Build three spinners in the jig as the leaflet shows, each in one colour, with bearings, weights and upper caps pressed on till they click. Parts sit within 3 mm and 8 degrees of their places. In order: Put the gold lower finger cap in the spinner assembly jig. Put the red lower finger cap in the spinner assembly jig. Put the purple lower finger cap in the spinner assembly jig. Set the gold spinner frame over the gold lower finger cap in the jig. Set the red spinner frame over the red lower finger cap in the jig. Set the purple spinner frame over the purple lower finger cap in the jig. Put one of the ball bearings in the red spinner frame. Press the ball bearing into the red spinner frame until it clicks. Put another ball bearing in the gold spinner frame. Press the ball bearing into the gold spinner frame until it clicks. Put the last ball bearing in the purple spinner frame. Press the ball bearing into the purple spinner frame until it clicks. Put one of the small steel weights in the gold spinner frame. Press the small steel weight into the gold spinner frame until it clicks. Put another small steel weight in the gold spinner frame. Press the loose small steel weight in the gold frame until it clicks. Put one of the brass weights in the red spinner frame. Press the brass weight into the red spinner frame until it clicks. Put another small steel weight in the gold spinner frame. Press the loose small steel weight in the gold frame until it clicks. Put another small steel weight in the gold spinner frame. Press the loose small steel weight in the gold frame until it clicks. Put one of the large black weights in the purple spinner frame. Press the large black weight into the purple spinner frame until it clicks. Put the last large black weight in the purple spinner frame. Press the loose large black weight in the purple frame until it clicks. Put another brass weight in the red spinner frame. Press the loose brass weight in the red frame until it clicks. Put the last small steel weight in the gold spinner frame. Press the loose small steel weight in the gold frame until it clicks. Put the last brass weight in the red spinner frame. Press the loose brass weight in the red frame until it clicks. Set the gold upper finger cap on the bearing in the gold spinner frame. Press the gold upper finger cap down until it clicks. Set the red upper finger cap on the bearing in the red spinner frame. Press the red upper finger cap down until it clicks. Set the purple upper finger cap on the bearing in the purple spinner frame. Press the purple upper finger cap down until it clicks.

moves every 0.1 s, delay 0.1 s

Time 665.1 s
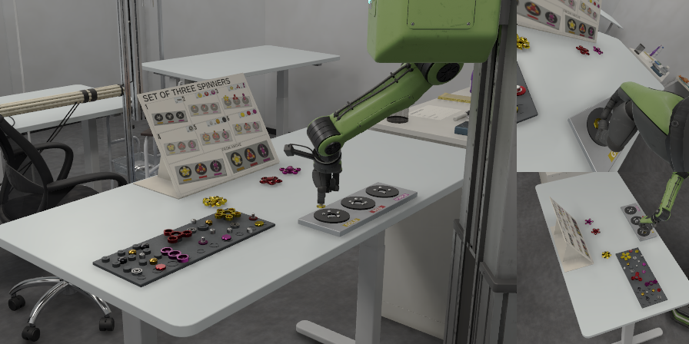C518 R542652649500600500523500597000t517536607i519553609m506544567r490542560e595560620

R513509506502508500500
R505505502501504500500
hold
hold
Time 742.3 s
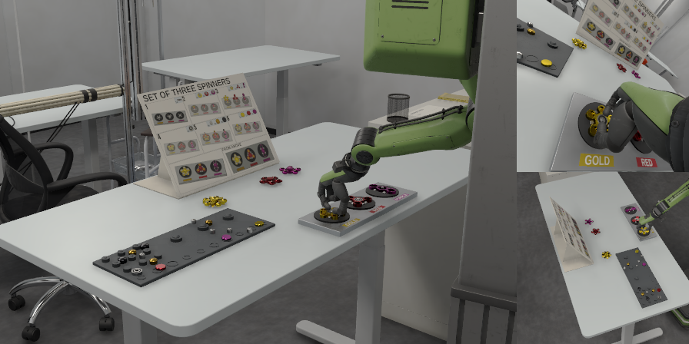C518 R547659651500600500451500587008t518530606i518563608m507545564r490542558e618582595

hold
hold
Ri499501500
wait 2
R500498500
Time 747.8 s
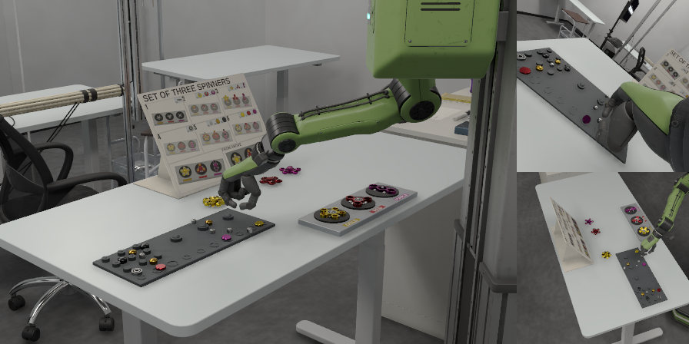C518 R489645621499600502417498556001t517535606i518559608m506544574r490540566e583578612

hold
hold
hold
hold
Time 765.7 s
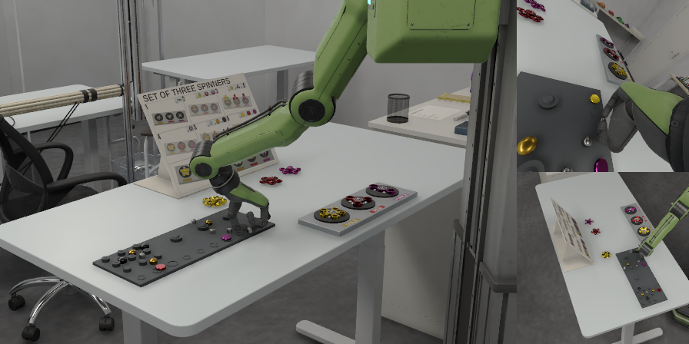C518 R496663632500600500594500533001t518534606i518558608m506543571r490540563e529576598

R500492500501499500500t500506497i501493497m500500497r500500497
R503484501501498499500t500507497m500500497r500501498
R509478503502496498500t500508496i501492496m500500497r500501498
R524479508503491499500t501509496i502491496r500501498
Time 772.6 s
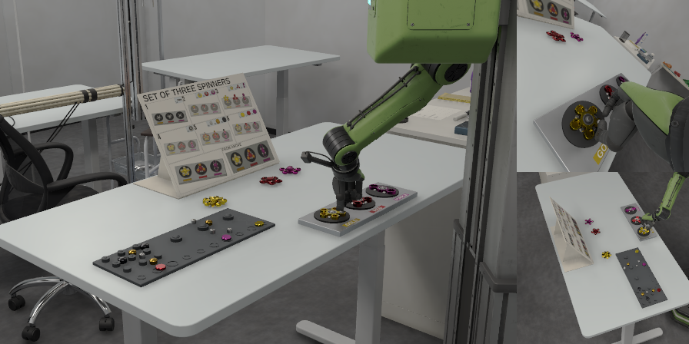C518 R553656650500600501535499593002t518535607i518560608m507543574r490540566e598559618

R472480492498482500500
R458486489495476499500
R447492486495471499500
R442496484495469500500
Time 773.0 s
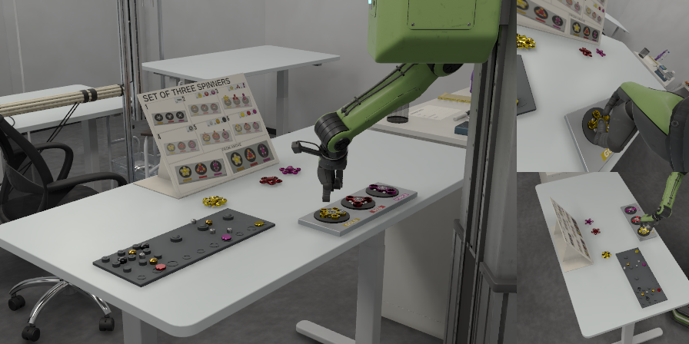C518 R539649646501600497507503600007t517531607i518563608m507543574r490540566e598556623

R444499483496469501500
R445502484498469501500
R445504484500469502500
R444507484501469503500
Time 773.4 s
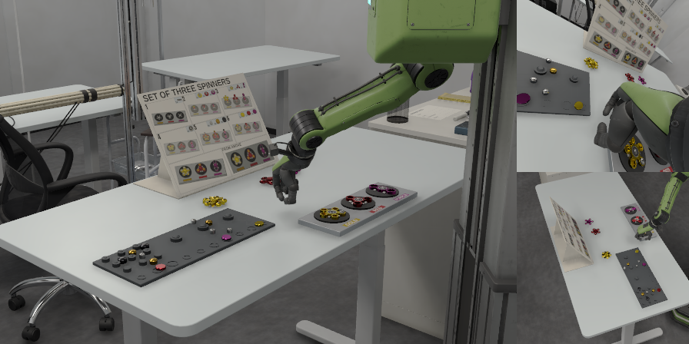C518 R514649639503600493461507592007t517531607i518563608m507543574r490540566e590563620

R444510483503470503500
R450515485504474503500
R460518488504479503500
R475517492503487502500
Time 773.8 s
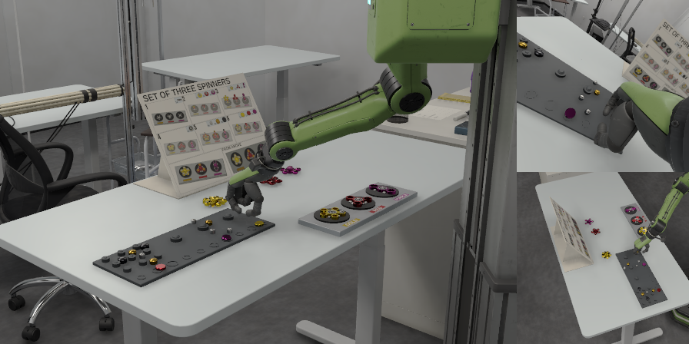C518 R491655633501600498427502568007t517531607i518563608m507543574r490540566e578573612

R489514497501494501500
R497507500
R500502500
R500500500500500500500
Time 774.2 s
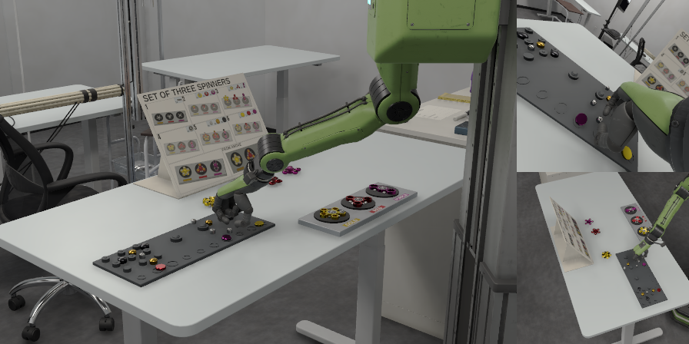C518 R486659631500600500421500561007t517531607i518563608m507543574r490540566e571578607

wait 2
R498500501
R497501502
R496502502
R497504502
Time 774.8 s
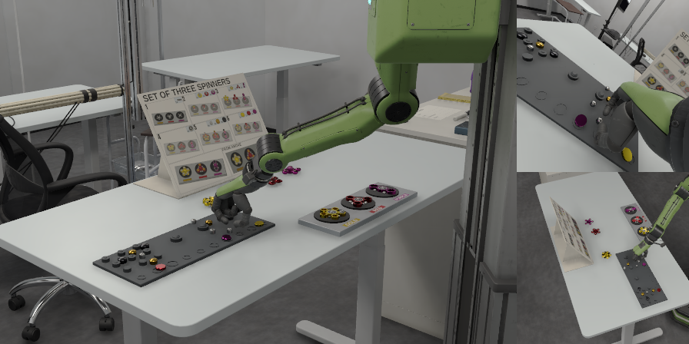C518 R485660632500600500421500561007t517531607i518563608m507543574r490540566e570578607

R499507501
R500508501t501505500i501495500
R500506500i501494500
R500503500t500505500
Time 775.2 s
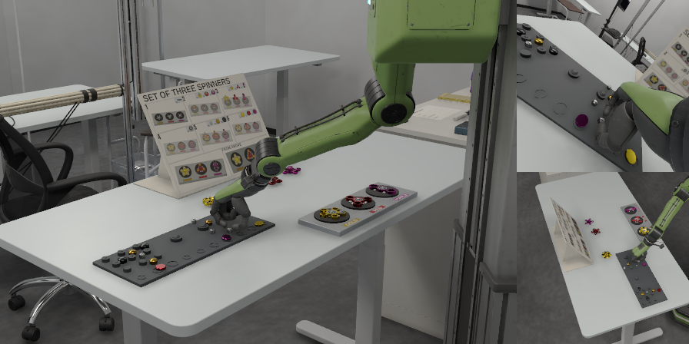C518 R485662632500600500421500561006t517531607i518562608m507543574r490540566e568579606

Ri501494500
R501501500t500498499i500498499
Rt500501497i500496497m500500498r500500498
Rm500500497r500500497
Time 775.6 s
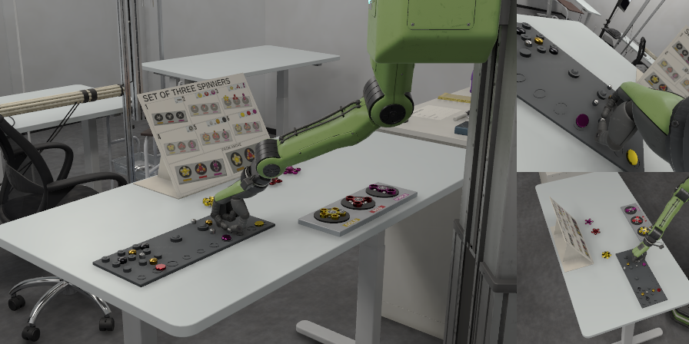C518 R484663632500600500421500561001t518534607i519557609m507543574r490540566e568579606

Rt501504498i501496498m500500497
Rm500500497r500500497
R500499500t500505498i501495498m500500497r500500497
R500495500t500508496i501492496m500500497
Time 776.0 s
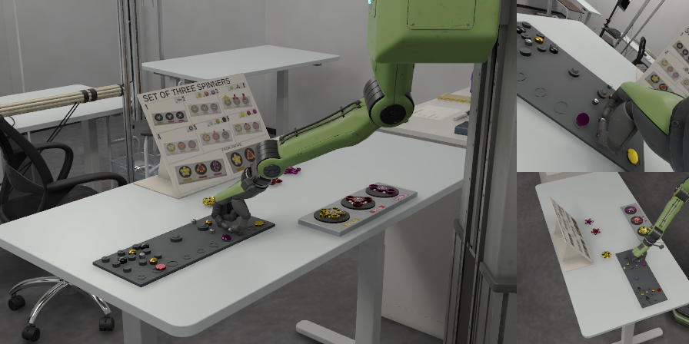C518 R485663632500600500421500561001t518534606i519557608m507544571r490540563e568579605

R501488500500501500500t501509495i502491495m500500497r500500497
R508480504500506500500t501510495i502490495m500500497
R519475509499511499500m500500497r500501497
R535480514497518498500m500500497
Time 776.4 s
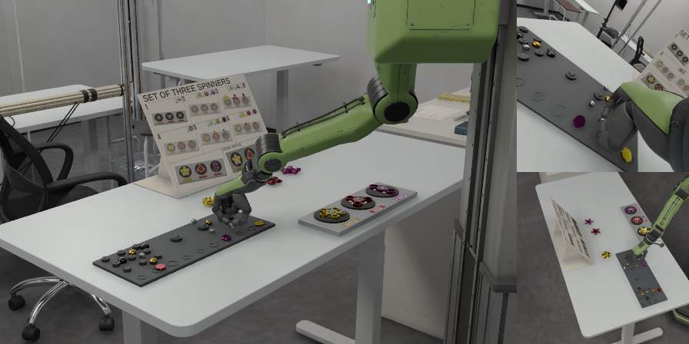C518 R486658633500600500423500564001t518534606i519557608m507544567r490540559e571577608

R547486519496525498500
R551492521497529498500m500501498r500501499
R550496520499529498500
R549499519500529498500
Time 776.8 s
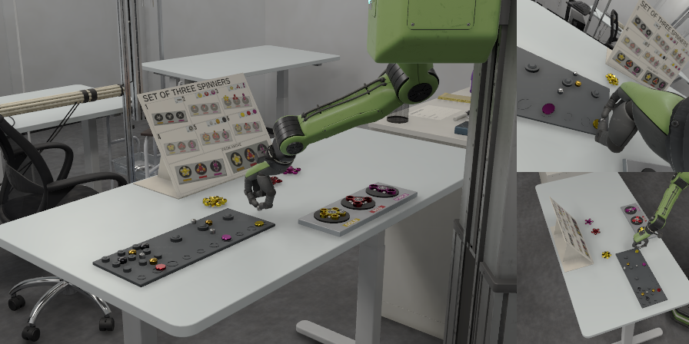C518 R505651640502600495450505586001t517534607i519557608m507544564r490542557e583568617

R548500519502529499500t502510495r500501499
R548502520503530499500
R547504519504529500500
R542507517504525501500
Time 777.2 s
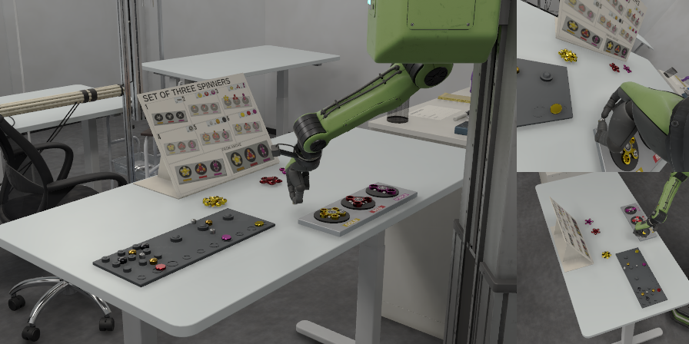C518 R526651649501600496492504600002t518534607i519557608m507545563r490543556e590561621

R534509514504521500500
R522509508503514500500
R511508504501508500500
R505505501500504500500
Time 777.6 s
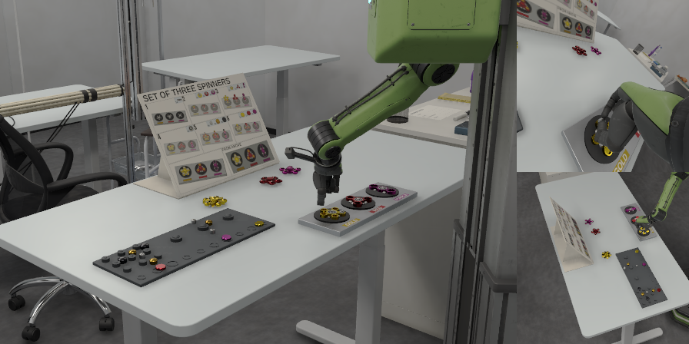C518 R541655655500600501523499597002t518534607i519557608m507545563r490543556e593561621

R501502500
R500500500
hold
hold
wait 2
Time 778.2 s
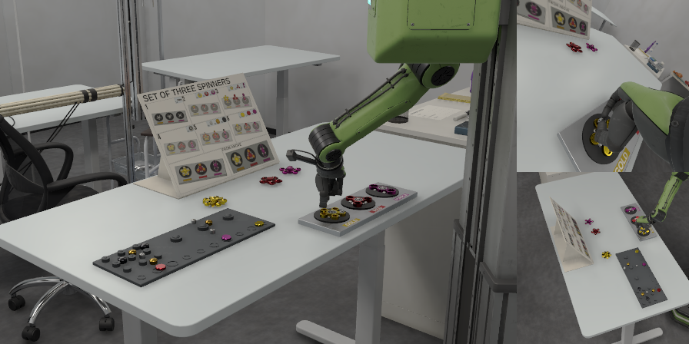C518 R542656655500600501526499596002t518534607i519557608m507545563r490543556e593561620

R500501501
R499502501
R499503500
R500502500
R500502500
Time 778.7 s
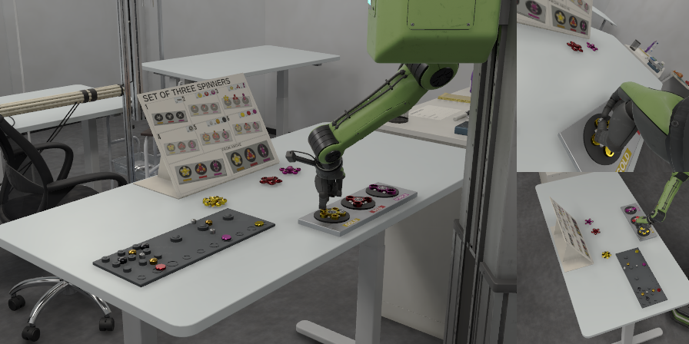C518 R542657655500600501526499596002t518534607i519557608m507545563r490543556e592562620

hold
R500501500500501500500
R500502500
R500503500
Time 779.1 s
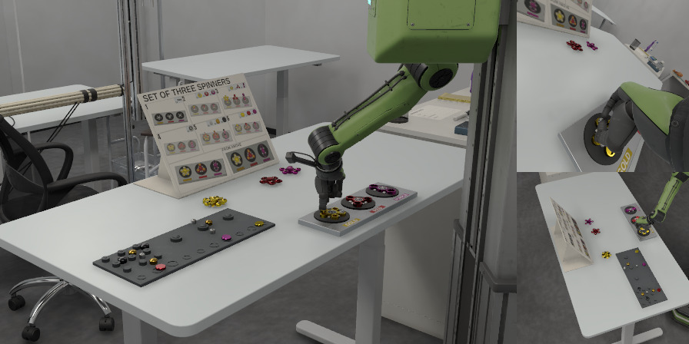C518 R542658655500600501527499596002t518534607i519557608m507545563r490543556e592563619

R500503500t501508496i501493496
R500502499500500500500t500503499i500497499
R500501499t500499500i500501500
R500500500500500500500t500498500i500502500
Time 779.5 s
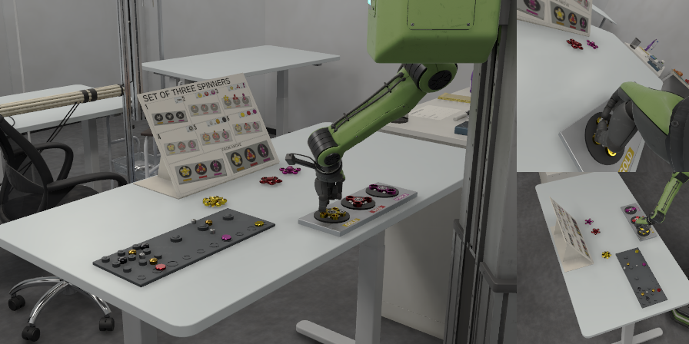C518 R542659655500600500527500596002t518534607i518557609m507545563r490543556e591563619

Rt500496500i500504500
Rt500497500
Rt500500499i500504500m500499503r500499503
Rt500502500m500499507r500499505
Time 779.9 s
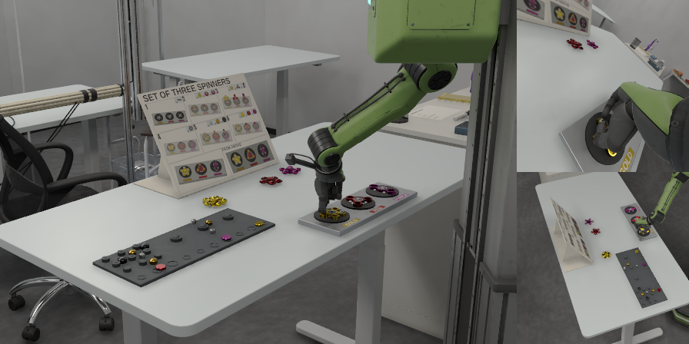C518 R542659655500600500527500596007t518530607i519560608m507545563r490543556e591563619

Rm500498507r500499506
Rm500500506r500499506
Rm500500505r500499505
Ri499499500r500499504
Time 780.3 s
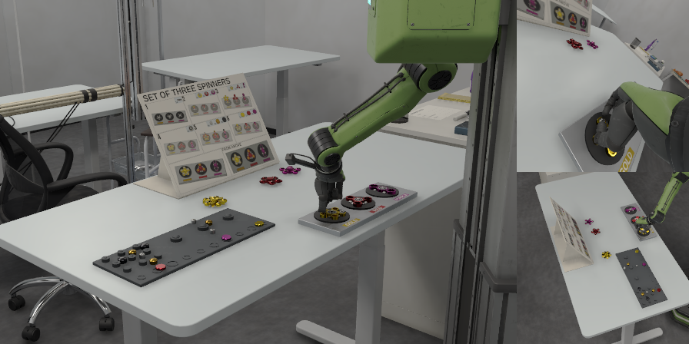C518 R542659655500600500527500596006t518532607i519562608m507543571r490541563e591563619

hold
hold
R500496499i500500499
R500492499501499500500t500504500i501495500
R500493499t500505500i501494500
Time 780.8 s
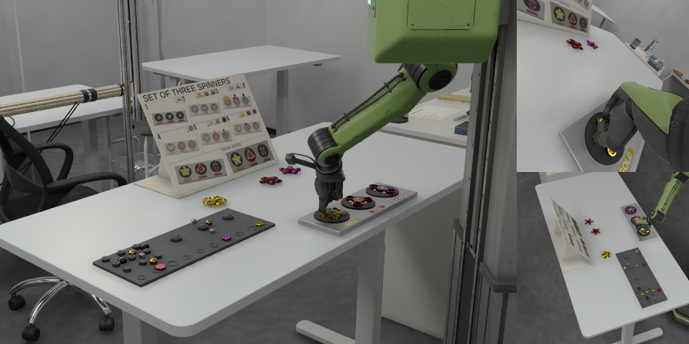C518 R542659655500600501527499596005t518532607i518562608m507543574r490540566e591563619

R500496500
R500499500i501494499
R500501499i501494499
R500503499t499501500
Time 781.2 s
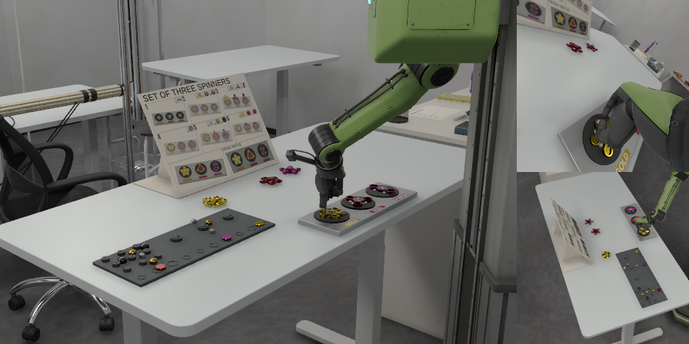C518 R542657655500600502526499596000t518537607i519555608m507543574r490540566e592562620

R500505500t500502500i500498500
R501506501499501500500t500504499
R501507502t500505499
R502508502499500499500
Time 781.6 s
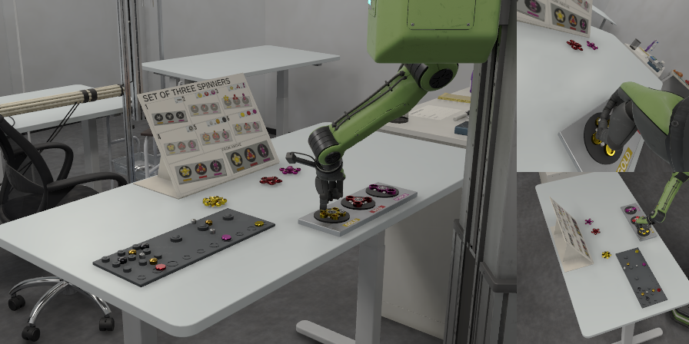C518 R542658655500600501527499596000t518538606i519551608m507543574r490540566e592563619

R503510503
hold
R503508504
Rt500501502
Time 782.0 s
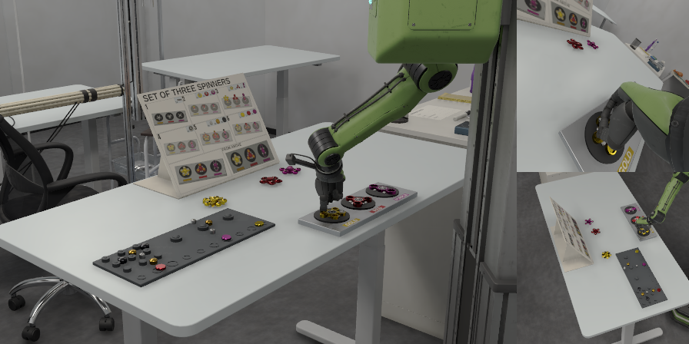C518 R542659655500600501527499596000t517540605i520551606m507543574r490540566e591564618

hold
hold
R502505502i499502502
R501502501t500496502i498507502
R500498501500500500500t500495502i498508502
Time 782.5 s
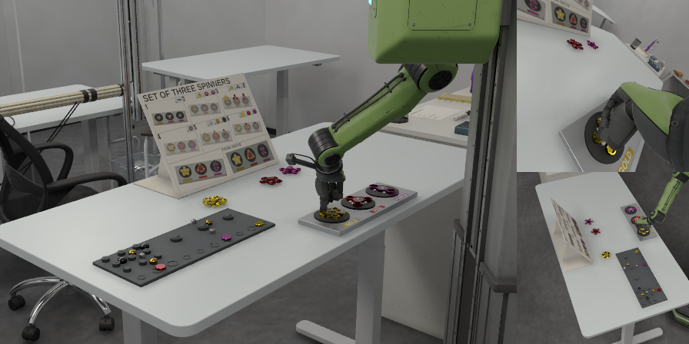C518 R542659655500600501527499596000t517540605i520551606m507543574r490540566e591563619

R500495500t500494503i498508503
R499491499501499500500t500495502i499503501
R498486499502498500500t500495500i499504500
R490482497501495501500t500493499i499506499
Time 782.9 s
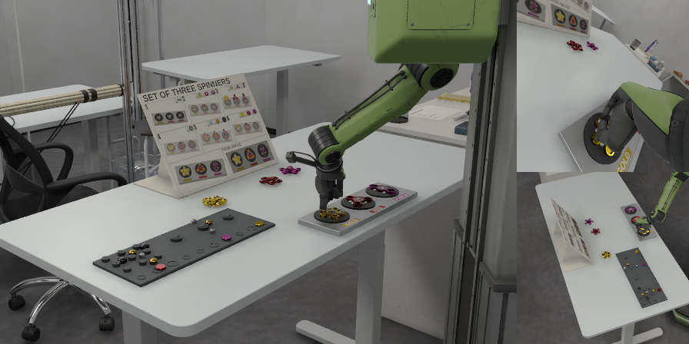C518 R542657655500600501526499596001t517535607i518560609m507543574r490540566e592562620

R479481496500490502500t500495499
R464485494499486502500t500497500i500503500
R453491491497484502500
R448495490497482503500
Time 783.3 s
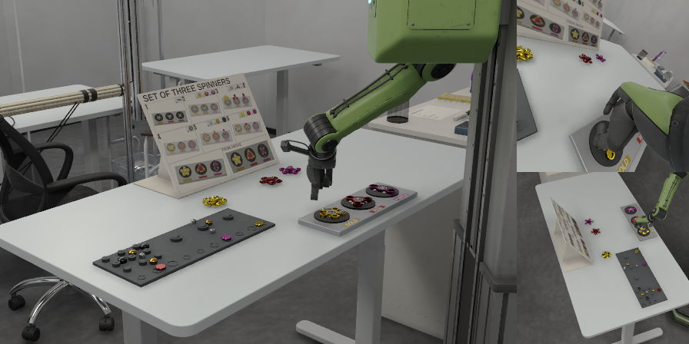C518 R533650654498600501513499599010t517529606i517565608m507543574r490540566e592559623

R449498491497482504500
R449500491498482504500
R450502491498482504500
R449503491499483504500
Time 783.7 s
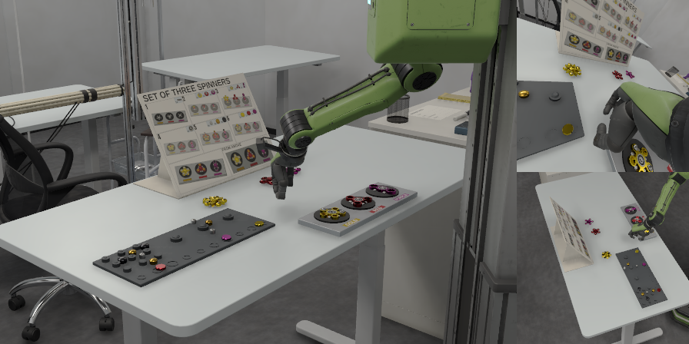C518 R510649650493600496486503599010t517529606i518565608m507543574r490540566e583565621

R449505491499483505500
R449508491500483505500
R451511491501484505500
R458515492501487504500
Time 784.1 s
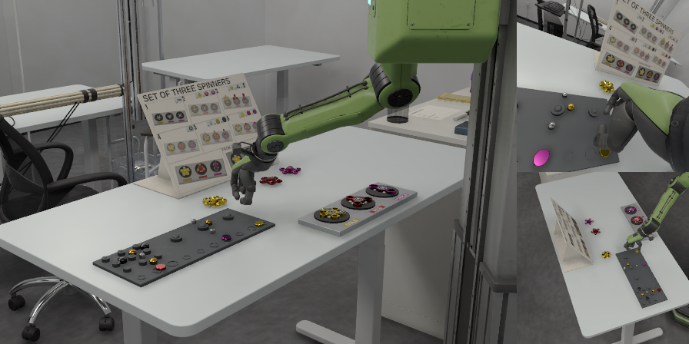C518 R488651646488599492460502592010t517529606i518565608m507543574r490540566e571573615

R468517494501490503500
R481515497500494502500
R493511499
R499505500
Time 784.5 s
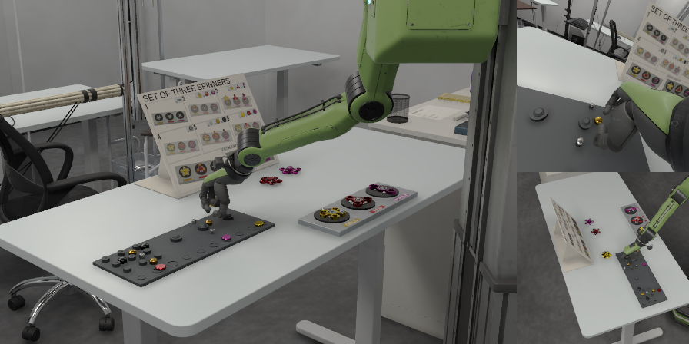C518 R473658643485599491446500584010t517529606i518565608m507543574r490540566e558577609

R500501500500500500500
hold
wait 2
R499501503
R498501505
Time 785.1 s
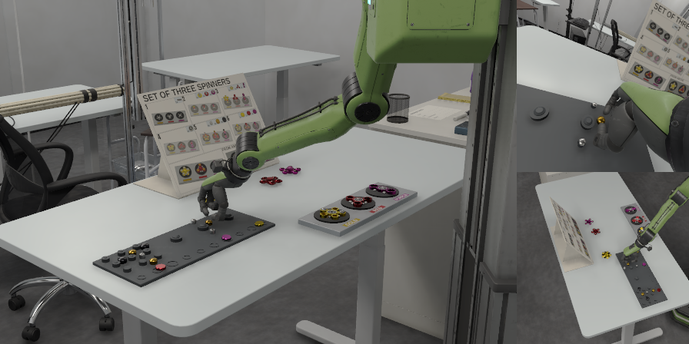C518 R473660643485598491446500584010t517529606i518565608m507543574r490540566e556578608

R498502505
R498504503500500500500
R498507501
R499508500t500504500i500496500
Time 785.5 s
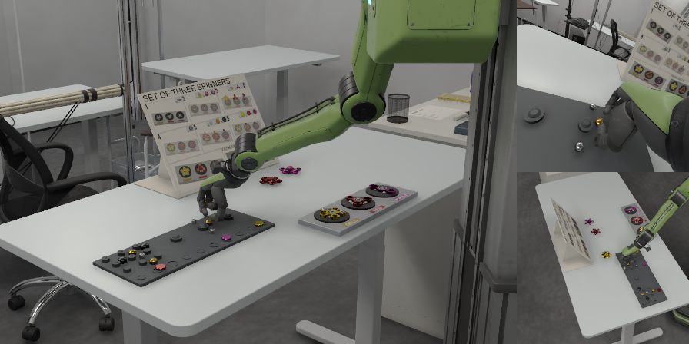C518 R472661645485599491446500584010t517529606i518565608m507543574r490540566e554578608

R501506500t500505500i500495500
R500503501i500495500
Ri501495500
R500500500500500500500t500498499i500499499
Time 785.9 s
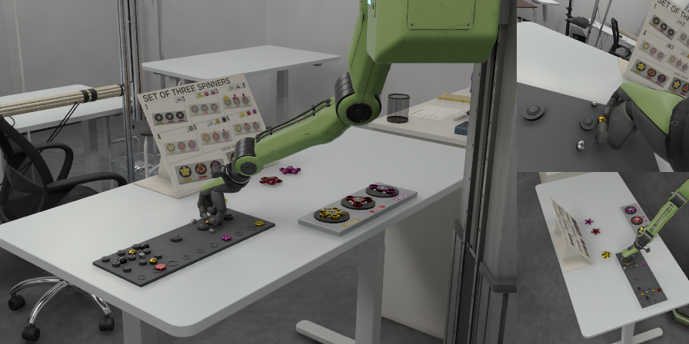C518 R472663645485598491446500584004t517533606i518561608m507543574r490540566e552578607

Rt501500499i501497498m500500498r500500498
Rm500500497r500500497
Rt500503499i500496499m500500497
Rt500503499i500496499m500500497r500500497
